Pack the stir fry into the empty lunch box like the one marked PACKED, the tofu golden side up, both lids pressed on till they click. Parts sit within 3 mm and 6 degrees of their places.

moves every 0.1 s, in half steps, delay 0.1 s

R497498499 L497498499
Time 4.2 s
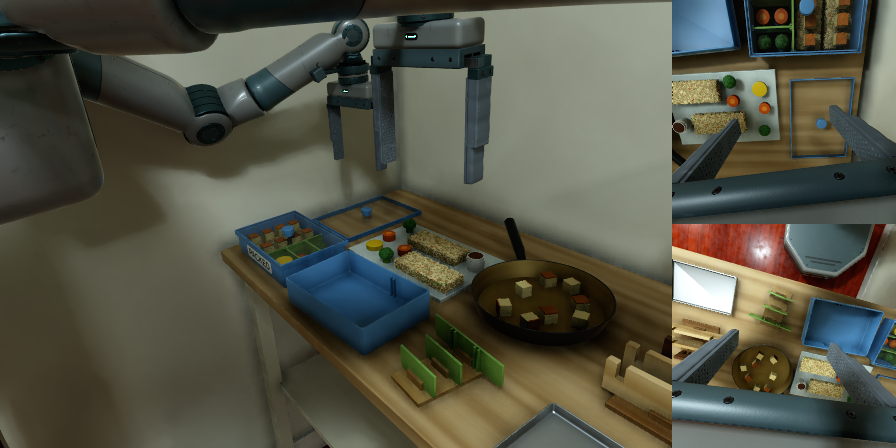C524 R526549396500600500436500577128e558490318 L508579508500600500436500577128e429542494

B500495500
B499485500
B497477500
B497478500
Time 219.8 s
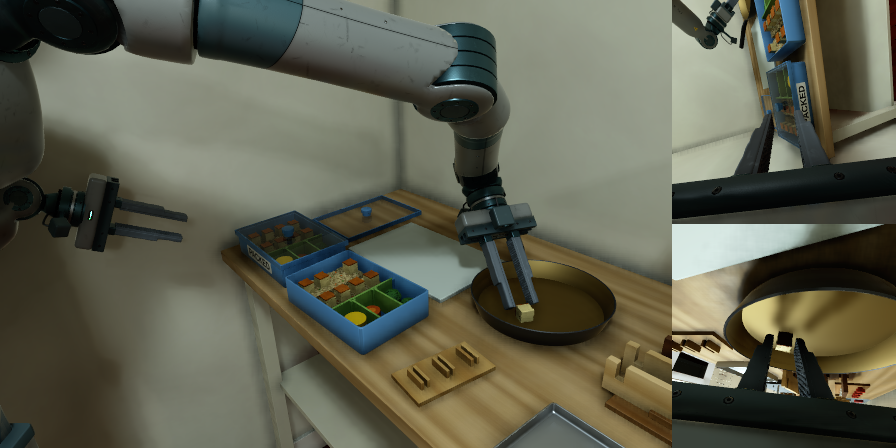C524 R570622419512571430599500517030e536521405 L419589461582544536461589478030e306593384

hold
hold
R497498499500500500497
R499498498500500500496
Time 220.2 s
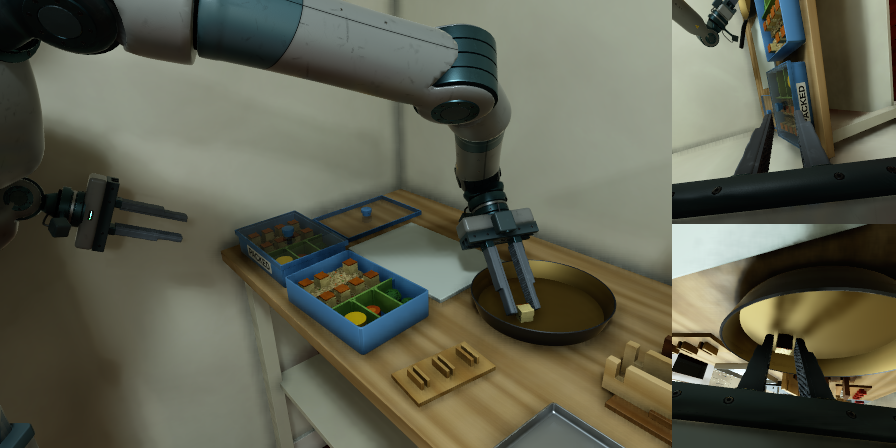C524 R570623418512571430599500517030e536521404 L419589461582544537461589478030e306593384

hold
R499496498502500499497
hold
R497496499500500500497
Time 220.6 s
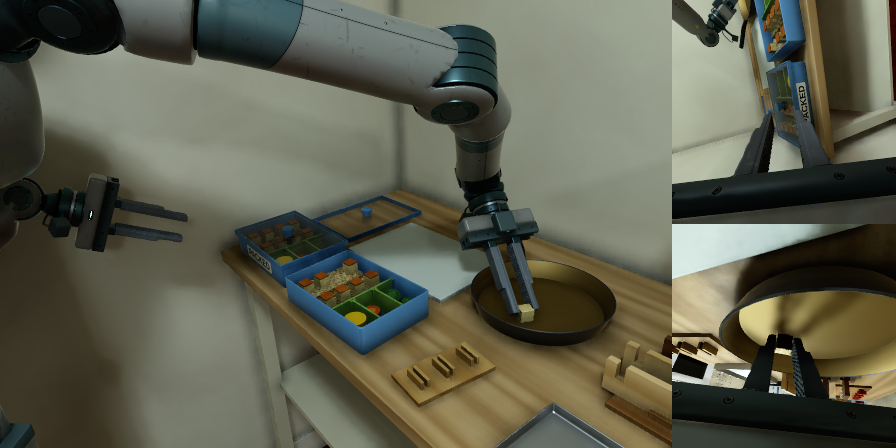C524 R570623418512571430599500517023e536521404 L419589461582544537461589478030e306593384

R497498499500500500500
R497498499
hold
hold
R497476499
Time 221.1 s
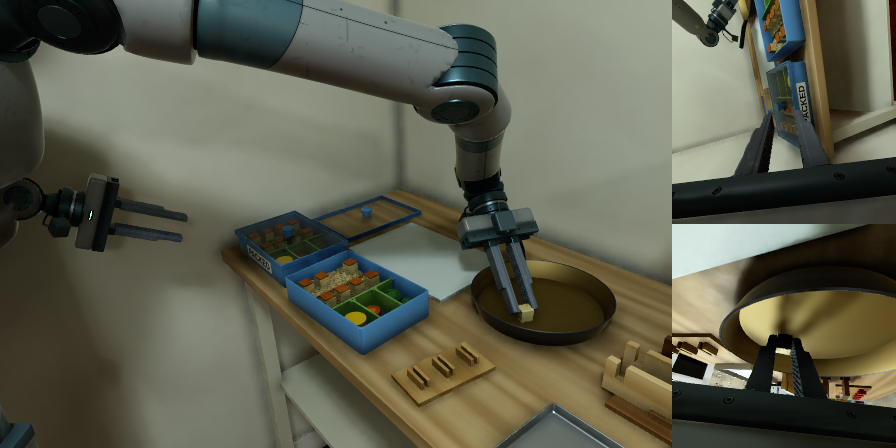C524 R570623418512571430599500517021e536521404 L419589461582544537461589478030e306593384

R496456500504498500500
R492440511518488505500
R482442522533478509500
R474456537549468514500
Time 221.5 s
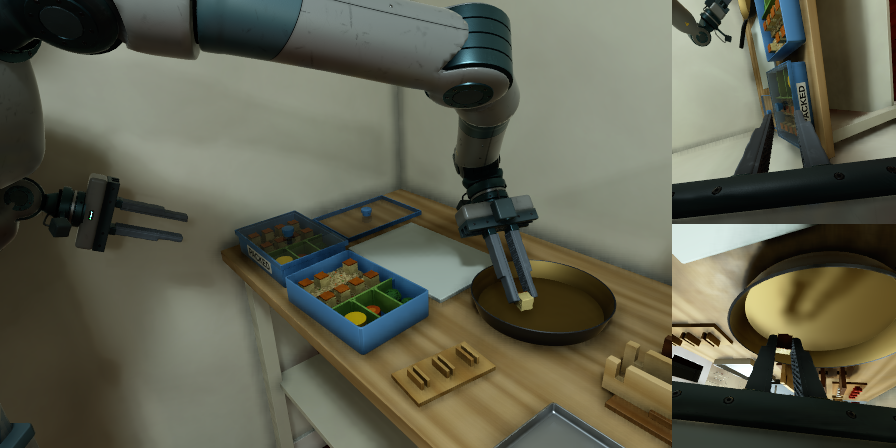C524 R569616420514575435598500521021e538516400 L419589461582544536461590478030e306593384

R464474546561462520500
R456486552564458527500
R453488554565456533500
R449488556565454538500
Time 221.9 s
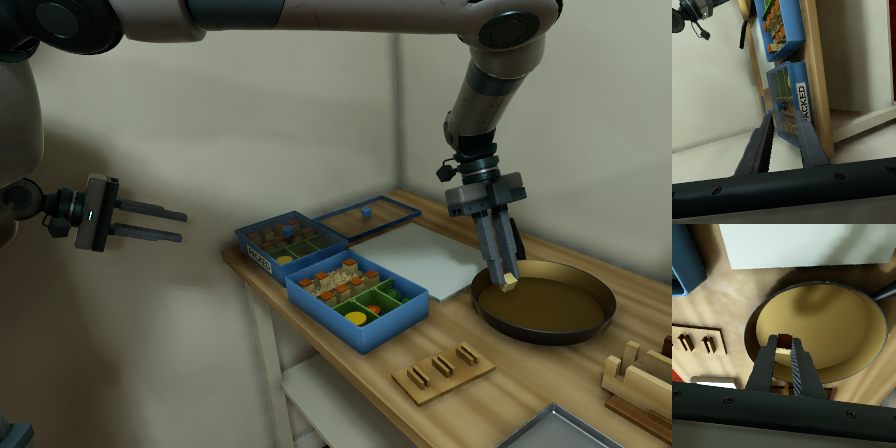C524 R563612428515594468590500543021e543498384 L419589460582544536461590478030e306593384

R448486554562454541500
R451484550556458542500
R457482545549462541500
R460482541543466539500
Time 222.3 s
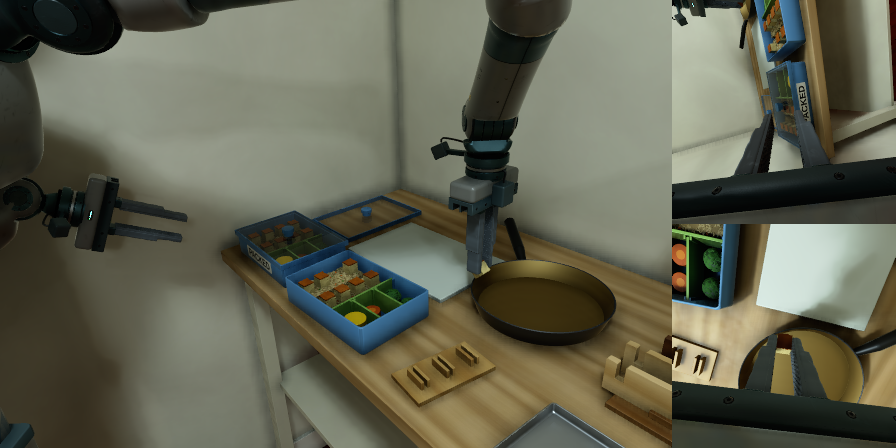C524 R554610437494600504575501566021e544484374 L419589460582544536461590478030e306593384

R460482537539468539500
R459482535537468540500
R455480535535464545500
R449480538536460552500
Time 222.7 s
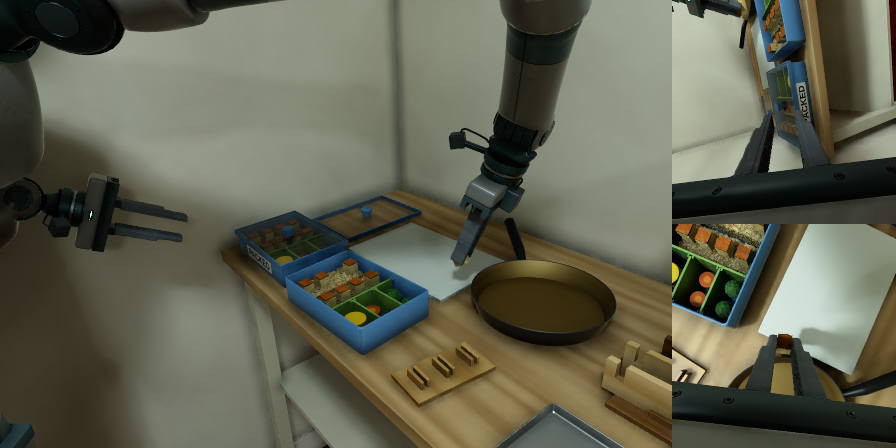C524 R548607443468592523560501580021e544484373 L419589461582544536461589478030e306593384

R452496534533464551500
R460518528524470542500
R473538517516482528500
R484546508509490514500
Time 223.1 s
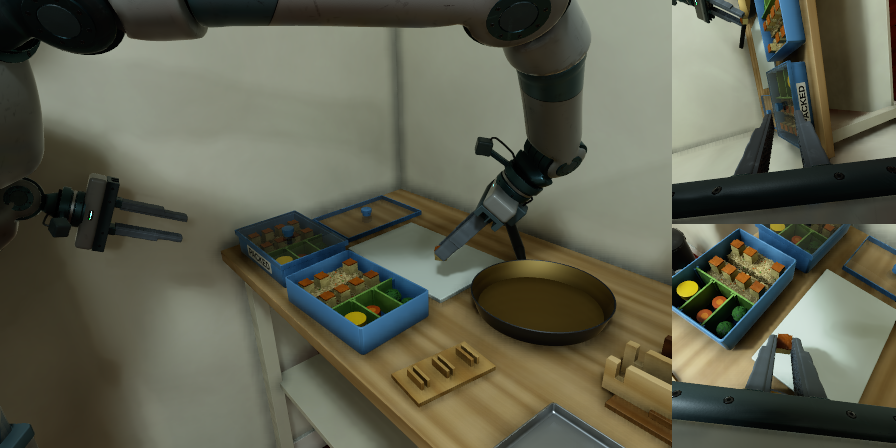C524 R541608449439574528542500591021e544496381 L419589461582545537461589478030e306593384

R491548500
R495544498
R496540497500500500500
R499538498
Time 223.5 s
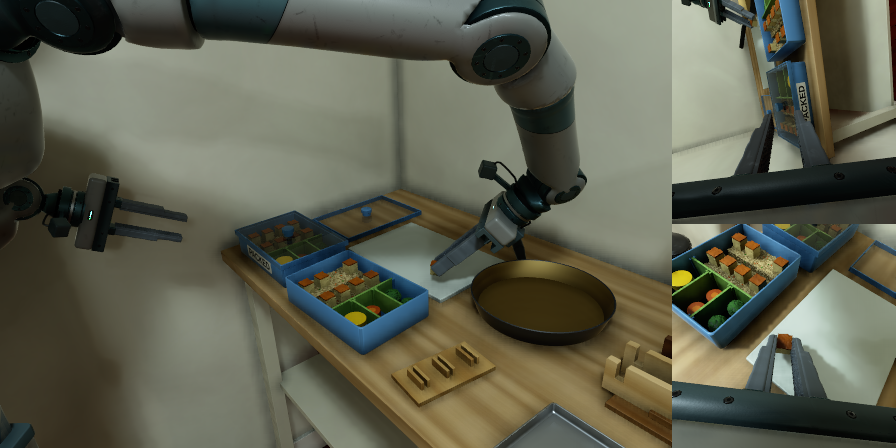C524 R539617449435571528539500592021e542506388 L419589460582544537461590478030e306593384

R499530498
hold
hold
hold
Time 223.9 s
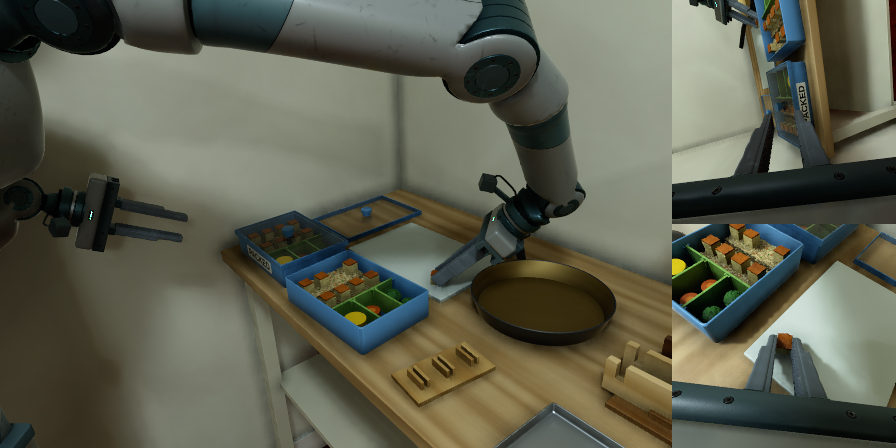C524 R539622449435571528539500592021e541512390 L419589461582545536461589478030e306593384

R496498497500500500509
hold
hold
R497482499
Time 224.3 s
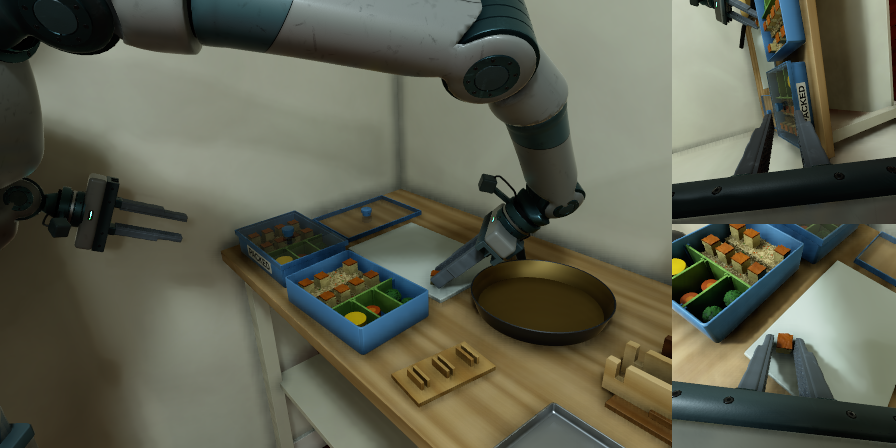C524 R539622449435571528539500592030e541512390 L419589461582544537461589478030e306593384

R497460499
R499446498494500487500
R496446497489500472500
R496458497483500459500
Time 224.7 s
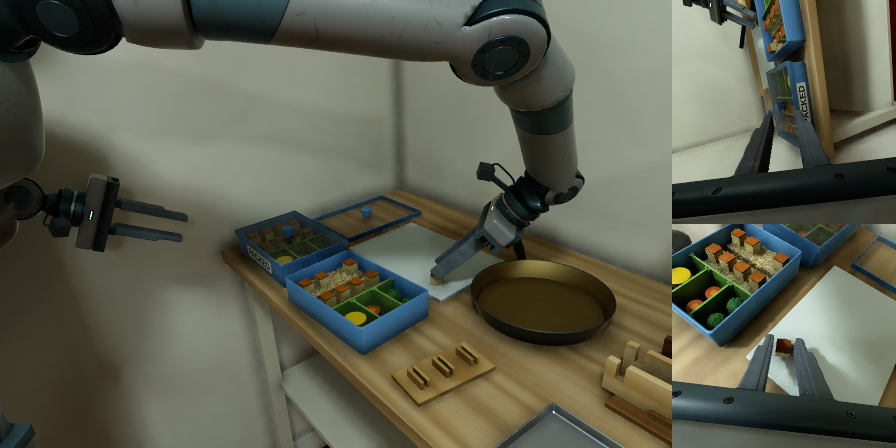C524 R539616449438574526539500592030e542507388 L419589461582544537461590478030e306593384

R496474497481500451500
R498486501480498450500
R498492501480498450500
R500492500478500450500
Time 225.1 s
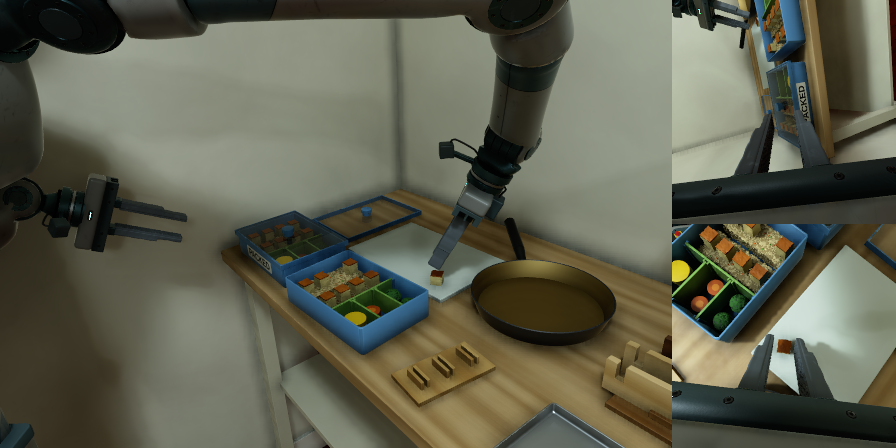C524 R539612449461591516539500592030e544493380 L419589460582544537461590478030e306593384

R502492499480500450500
R504498500481500451500
R504510500484500457500
R503516501489502468500
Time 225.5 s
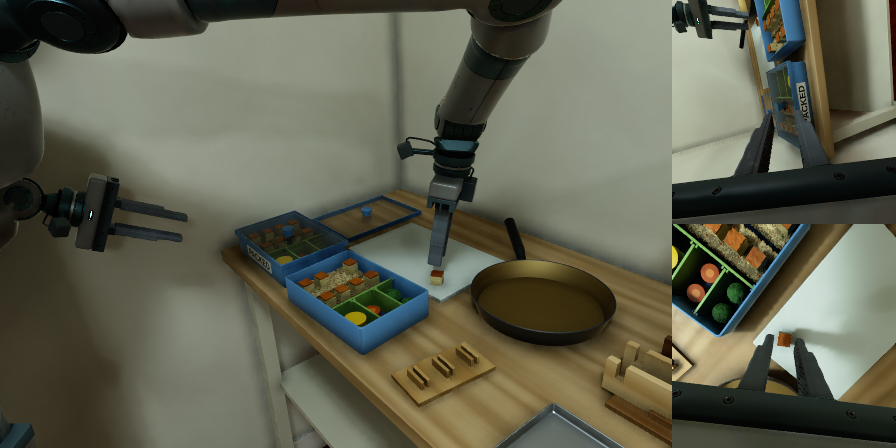C524 R539611449489599504538500592030e544491379 L419589461582544537461590478030e306593384

R502512499
R501504497
R500500496499500498500
hold
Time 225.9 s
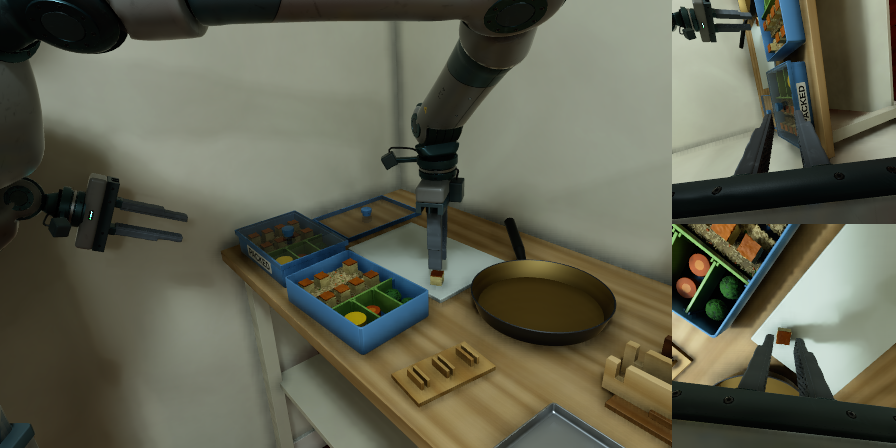C524 R540614449500600500539500592030e544494382 L419589461582544536461589478030e306593384

hold
hold
R496516500500502500500
R495534498
R495548498
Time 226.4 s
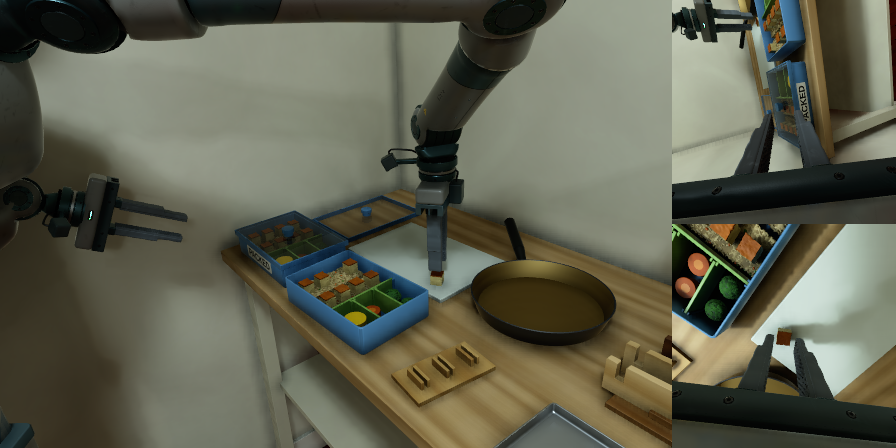C524 R539615449500600500539500592030e544494382 L419589461582544537461590478030e306593384

R496546497
R497530499
hold
hold
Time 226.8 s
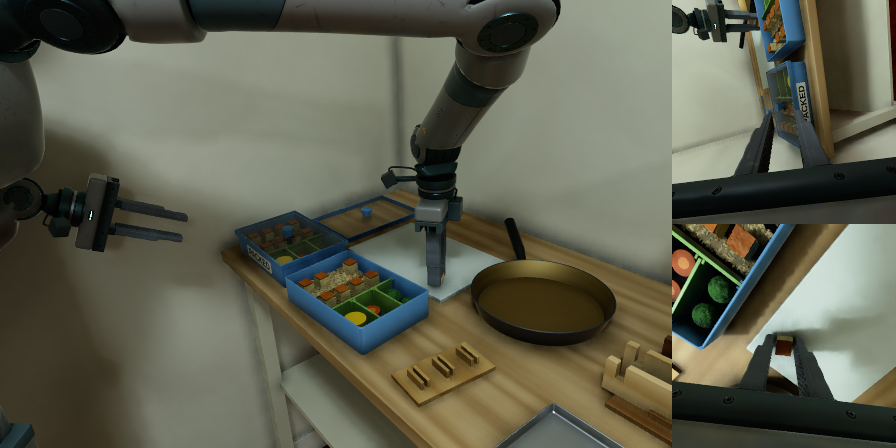C524 R539623449500600500540500592030e543499386 L419589461582545537461589478030e306593384

hold
R499496498500500500497
R499498498500500500496
hold
R497498499500500500497
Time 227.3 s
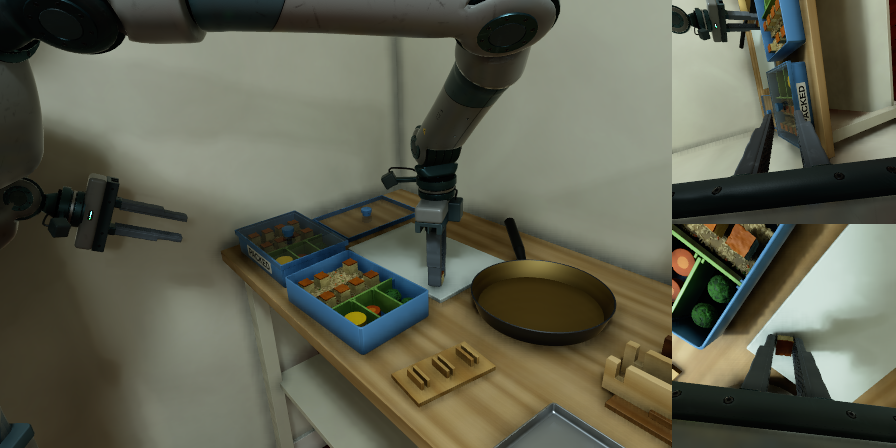C524 R539623449500600500540500592026e543499386 L419589461582544537461589478030e306593384

hold
R497496499500500500497
hold
hold
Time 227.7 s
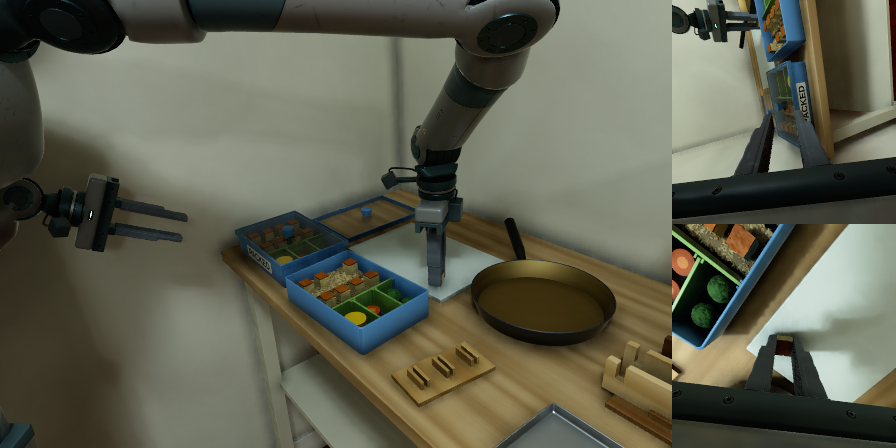C524 R539623449500600500540500592022e543499386 L419589461582544537461589478030e306593384

hold
hold
R496474497
R490452498500496500500
R470436501500482500500
